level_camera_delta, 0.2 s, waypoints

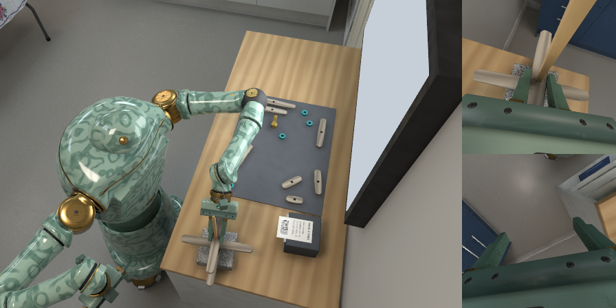R -360 1118 242, 0 100 0, 57 0 82, 110. L -60 1117 416, -12 65 -75, -99 0 16, 27. Base. Camera 1239, -1 84 55, 100 1 0

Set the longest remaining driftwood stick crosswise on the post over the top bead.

R500500500 L499516500501501500474 B500500500
